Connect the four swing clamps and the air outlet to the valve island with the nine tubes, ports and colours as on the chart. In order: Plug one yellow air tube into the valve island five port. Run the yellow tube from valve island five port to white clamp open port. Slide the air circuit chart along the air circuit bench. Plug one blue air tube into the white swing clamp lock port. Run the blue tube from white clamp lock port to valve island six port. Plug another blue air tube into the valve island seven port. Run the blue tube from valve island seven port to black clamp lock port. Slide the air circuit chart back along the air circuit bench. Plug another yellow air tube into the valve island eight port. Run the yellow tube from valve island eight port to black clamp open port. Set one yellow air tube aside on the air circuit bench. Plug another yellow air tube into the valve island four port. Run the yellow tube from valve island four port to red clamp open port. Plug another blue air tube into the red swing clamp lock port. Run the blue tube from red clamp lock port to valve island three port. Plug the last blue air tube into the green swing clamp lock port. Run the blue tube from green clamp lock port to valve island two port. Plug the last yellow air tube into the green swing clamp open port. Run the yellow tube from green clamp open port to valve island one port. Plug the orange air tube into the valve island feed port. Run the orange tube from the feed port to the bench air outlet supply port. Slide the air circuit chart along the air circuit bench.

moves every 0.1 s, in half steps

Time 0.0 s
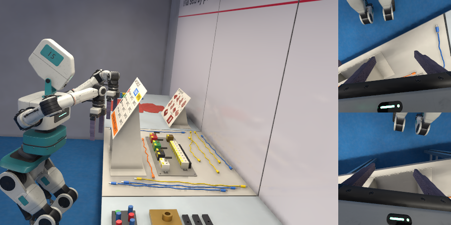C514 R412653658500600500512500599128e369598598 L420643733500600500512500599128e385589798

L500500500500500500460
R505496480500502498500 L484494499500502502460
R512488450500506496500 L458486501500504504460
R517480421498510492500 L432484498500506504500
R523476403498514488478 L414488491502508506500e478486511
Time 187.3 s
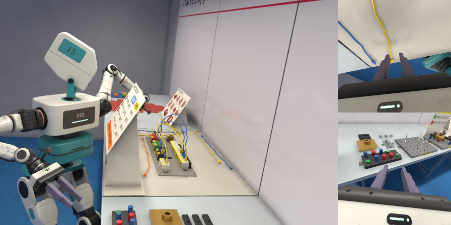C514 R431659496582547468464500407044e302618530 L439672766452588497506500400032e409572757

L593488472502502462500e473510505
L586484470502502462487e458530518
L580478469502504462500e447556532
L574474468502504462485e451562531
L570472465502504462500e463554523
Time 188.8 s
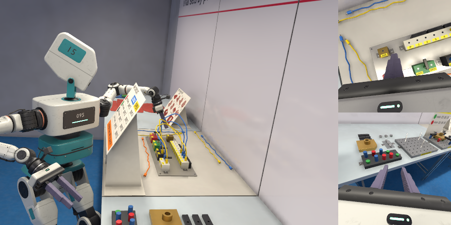C514 R431659496582547468464500407044e302619530 L517657744544590501503500400000e418605771

L614510502501494484500
L614512502501492484500
L614512502503492484500
L616514503503492484500
L613514504503492484500
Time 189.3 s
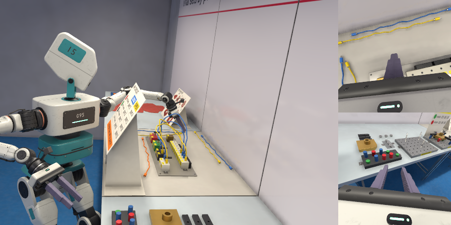C514 R431659496582547468464500407044e302619530 L548659744556583505510500400000e441610766

L613512506503492486500
L613510504503494486500
L613514504503494484500
L611518504503492484500
L601532504505492487500
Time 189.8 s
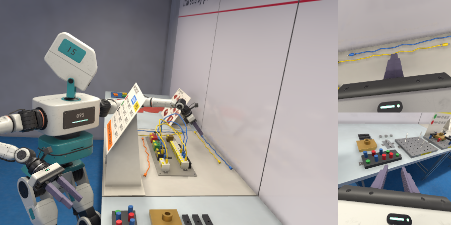C514 R431659496582547468464500407044e302619530 L579663744565575510516499401000e462620754

L586546501504494489500
L561552502504498491500
L538550502
L518534504
hold
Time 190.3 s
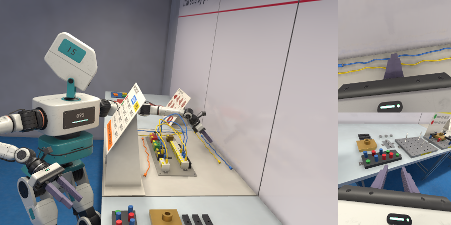C514 R431659496582547468464500407044e302619531 L594674743569571512518500402000e473627742

hold
hold
hold
hold
L510520502
L520540504
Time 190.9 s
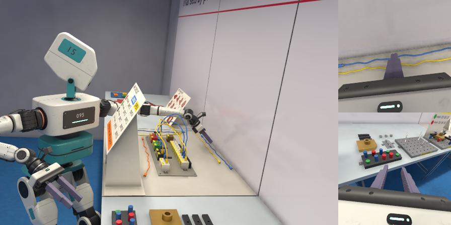C514 R431659496582547468464500407044e302619530 L595675744569571513518500402000e473628741

L520546502
L508536502
L488524500
L470516496500498502500
L449508492499498504500
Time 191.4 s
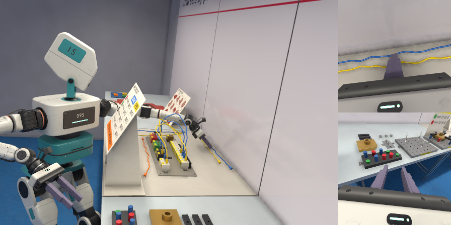C514 R431659496582547468464500407044e302619530 L594684744569571513519500402000e473630741

L431502486499500506500
L422502484498502508500
L420502484498502508500
L420502484498500508500
L422502484498500510500
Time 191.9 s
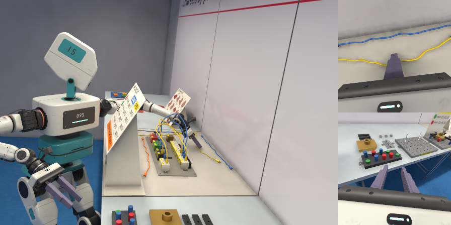C514 R431659496582547468464500407044e302619530 L576685740566574513519500402000e460620756

L422502484496500509500
L425500485496500507500e460468527
L437484487499500506500
L455466491499500506500
L475450495
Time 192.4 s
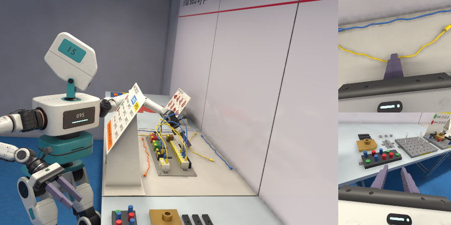C514 R431659496582547468464500407044e302619530 L556681737561578512519500402000e450611762

L492446498
L500464500
hold
hold
hold
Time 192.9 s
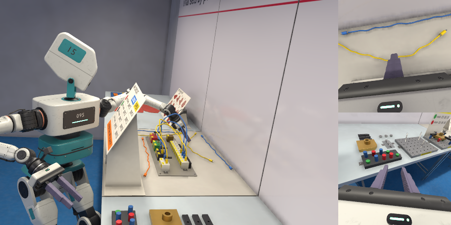C514 R431659496582547468464500407044e302619530 L555674736560579512519500402000e448610763

L511484488501510496500
L521470476502520492510
L529464469500528488507
L534468464500532488516
L536480462500534490500
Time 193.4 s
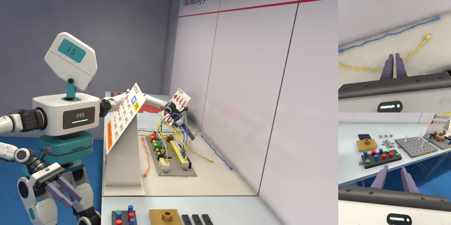C514 R431659496582547468464500407044e302619530 L562666729568574498496500400004e448610763

L537490458498536489519
L537496457498536489500
L537500457498534487507
L538502453496534487500
L537500448495534485500
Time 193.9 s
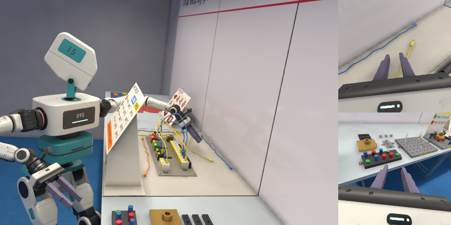C514 R431659496582547468464500407044e302619530 L572666716570566473464500407032e453614760

L537500440493532484500
L535502436493532484500
L534504433491532484500
L534508433491532484500
L533520435491532484500
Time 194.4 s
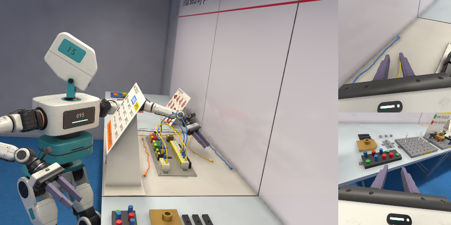C514 R431659496582547468464500407044e302619530 L580667701567554450440499420032e463622753

L531532439489530485500
L526540450490526488500
L519540465494520491500
L510524482497510495500
hold
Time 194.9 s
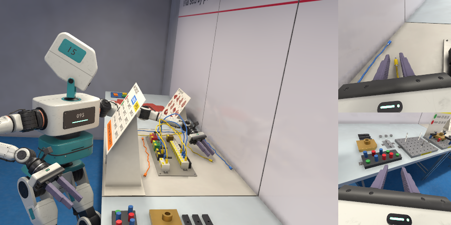C514 R431659496582547468464500407044e302619530 L587676689559544433425500434032e472633741

L500498500
L500500500
L500504498
L503518495500498500500
L506532491500496500500
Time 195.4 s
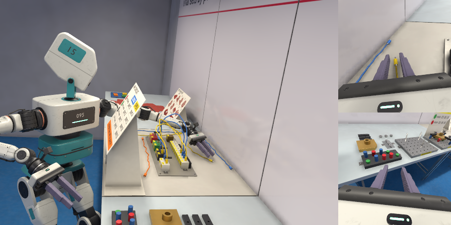C514 R431659496582547468464500407044e302619530 L587678688560544433426500433032e473634740

L505538493500496500500
L503534496
L502520498500498500500
L500510500
hold
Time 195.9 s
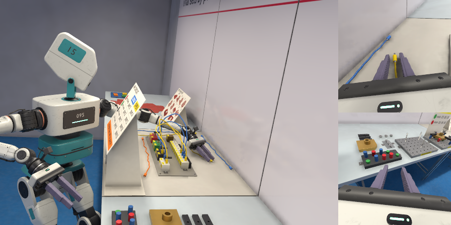C514 R431659496582547468464500407044e302619530 L588684687562544434427500432032e473637738

hold
L500502500500500500468
hold
hold
hold
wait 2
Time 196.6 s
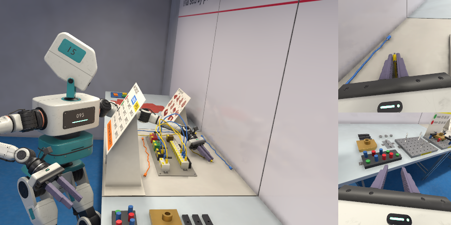C514 R431659496582547468464500407044e302619530 L588684688562544434427500431013e473637739

hold
hold
L500476500502498502500
L500448500505494505500
L501428504510486510500
L499428506513478515500
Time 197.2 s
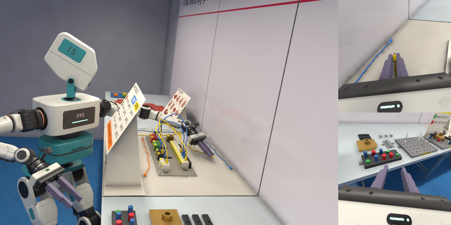C514 R431659496582547468464500407044e302619530 L588675688563549440431500428012e472631742

L498432508514474519500
L496436509514472521500
L491446515514470521500
L482458519514472521500
L473472521514472523500
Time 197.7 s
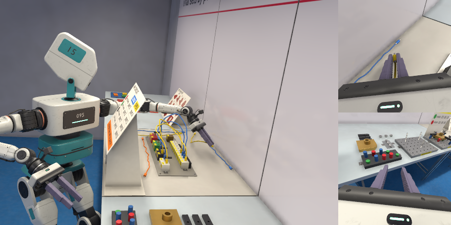C514 R431659496582547468464500407044e302619530 L585659691564567464451500413012e472621743

Re500500502 L465482522511472525500e508478491
L456490524511474527500
L450496525511474529500
L448500524509474528500
L449500522507476528500
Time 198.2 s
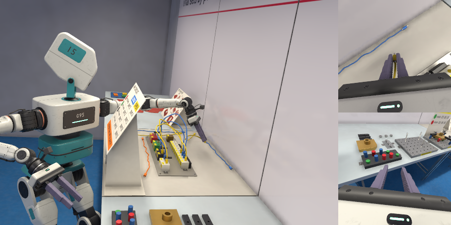C514 R431659496582547468464500407044e302619530 L573656697552584486475500403012e474617741

L447500522504476529500
L447498520504476529500
L449498518504474529500
L452500515502474529500
L455502511500474529500
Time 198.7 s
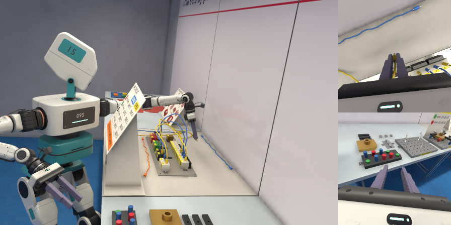C514 R431659496582547468464500407044e302619531 L559656703530595499498500400012e476615737

L458502506498472528500
L461502500497472526500
L466504495497472524500
L471506492495470524500
L474506487493470523500
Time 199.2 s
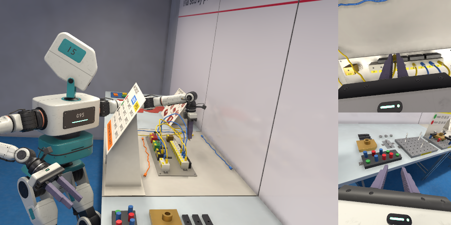C514 R431659496582547468464500407044e302619531 L550657703506600501525499403012e480613731

L479508484494470521500
L482510478494468519500
L487512475492468519500
L487510473490468518500
L489510475491468516500
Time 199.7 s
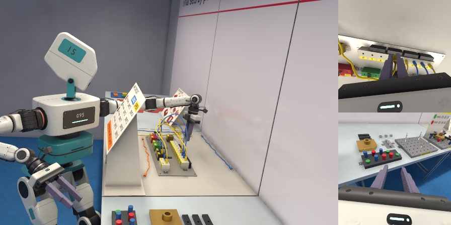C514 R431659496582547468464500407044e302619530 L545659697488599492553500415012e483613722

L487508475489470516500
L484502476487470516500
L481496482485470515500
L478490489482470517500
L475490493482472517500
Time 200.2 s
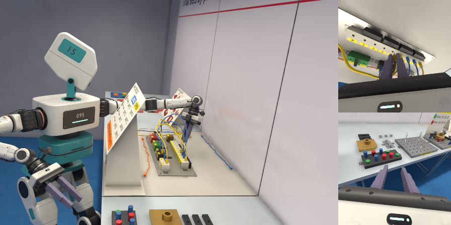C514 R431659496582547468464500407044e302619530 L540659692478594475575500434012e484615722

L479504494485478513500
L485524495488484508500
L492538498
L498542502498498502500
L500528500
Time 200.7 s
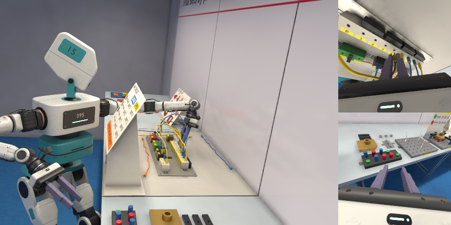C514 R431659496582547468464500407044e302619531 L537666691475590464583500444012e481620729

hold
hold
hold
hold
L500504498
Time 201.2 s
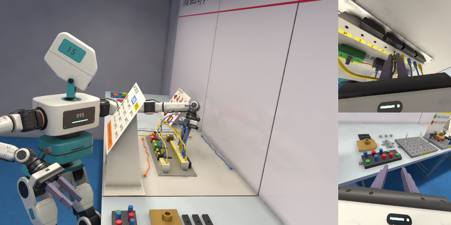C514 R431659496582547468464500407044e302619530 L537667691475590464583500444012e481620729

L502510498
L502512498
L500510500
L498510500
L500510500
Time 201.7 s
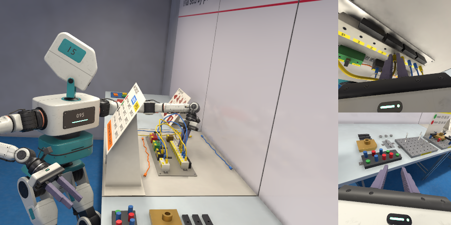C514 R431659496582547468464500407044e302619530 L537669691475590464583500444012e481621729

L502510500
hold
hold
hold
L500516500
L500526500
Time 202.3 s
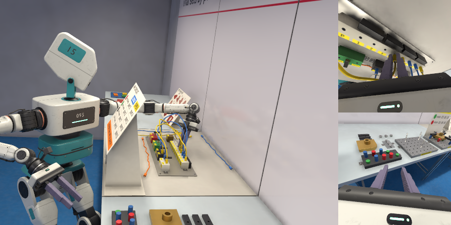C514 R431659496582547468464500407044e302619530 L537671691475590463583500444012e481621729

L500532500
L502538500
L502532500
hold
L502526500
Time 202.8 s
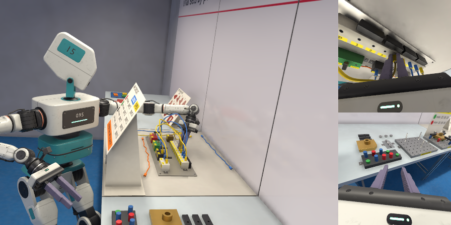C514 R430659496583547468464500407044e302619530 L537672691475589462583499444013e481622729

L502518500
hold
hold
L502516500
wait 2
L502508500
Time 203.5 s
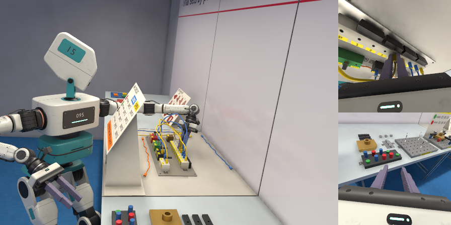C514 R430659496582547468464500407044e302619530 L537672690475589463583500443012e481622729

L502500500
L502498500
L502498500500500498510
L502498500500500498508
hold
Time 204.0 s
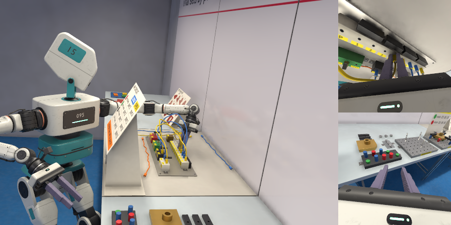C514 R431659496582547468464500407044e302619530 L537672690475590464582500443012e481622730

hold
hold
hold
L502498502
L507482514
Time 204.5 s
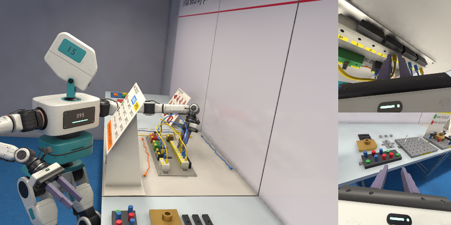C514 R431659496582547468464500407044e302619531 L537672691475590464583500443020e481622730

L516466524502500498500
L519456528509504494500
L518454530516508489500
L517456528522510484500
L516458522526512481500
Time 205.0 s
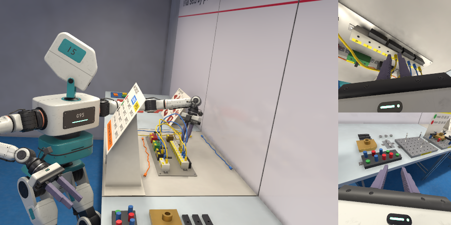C514 R431659496582547468464500407044e302619530 L542660698481595474580500440020e482615726

L518454514527514479500
L518448504525516478505e498466498
L517440497525518478500e500468490
L520434490525518478500e500468482
L522430484523518478500e503468476
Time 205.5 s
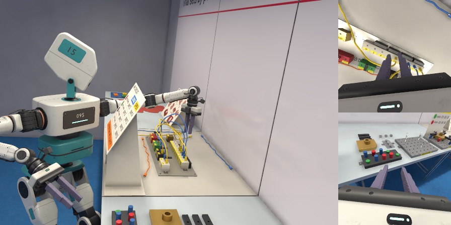C514 R431659496582547468464500407044e302619531 L547645699499600499570500428025e482607724

L519428486521518478506
L511430506519514477500
L503434533519508477500e482476527
L492448562519502477500e473484554
L485464573516500479500e466496567
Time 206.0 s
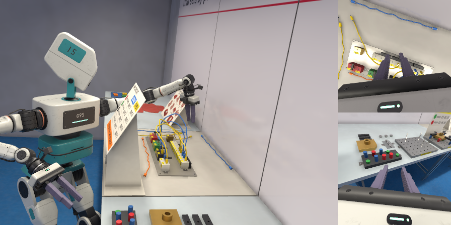C514 R431659496582547468464500407044e302619530 L549628702520597515561500421031e479600727

L494478552516504479500
L504484523519510477500
L507488506517510479500
L505492503512508482500
L504496503
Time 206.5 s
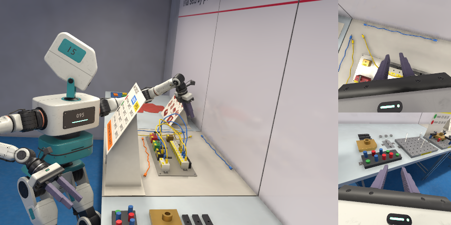C514 R431659496582547468464500407044e302619530 L549623711542586528556500417031e474603738

L502498500502502498500
hold
hold
hold
R500492500e500490500 L500492500e500492500
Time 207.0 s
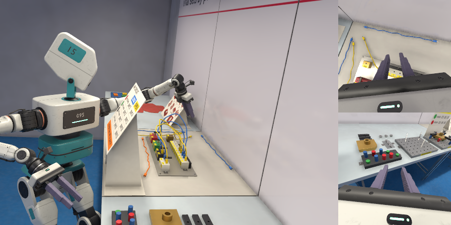C514 R431659496582547468464500407044e302619530 L549622712543586529555500417031e474603738

R500476500e500476500 L500476500e500476500
R500460500e500462500 L500462500e500462500
R500450500e500456500 L500452500e500454498
R500448500e500456500 L500446500e501452496
R500456500e500458500 L500454500e500456498
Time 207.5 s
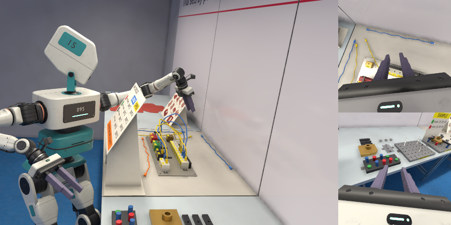C514 R431648496582547468464500407044e302609531 L549611711543586529555500417031e474593737

R498458500e500460500 L500458500e500460500
R500458500e500460500 L500460500e500460500
R500462500e500460500 L500462500e500460502
R500470500e502458498 L500470500e499462506
R500484500e500470500 L500484500e499476504
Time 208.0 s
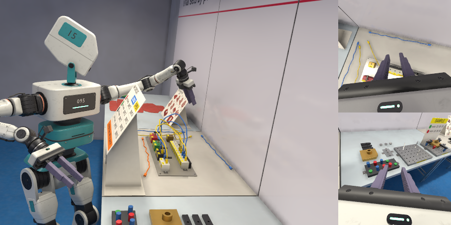C514 R431637496582547468464500407044e301598531 L549601711543586529555500417031e474582737

R500496500
L500500500
hold
hold
hold
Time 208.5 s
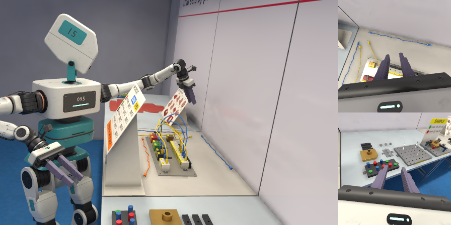C514 R431637496582547468464500407044e302597530 L549600712543586529555500417031e474581738

B498500495
B494500484
B489500469
R496498499 L498498498 B484501456
B479501445
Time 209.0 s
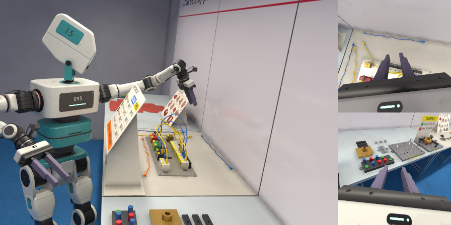C514 R414637494579547461456500410044e288597539 L550600698545586525548500412031e477581731

R496500500 L500500498 B476501436
B474502430
R498500500 L498498498 B473502427
B473502428
B475501433
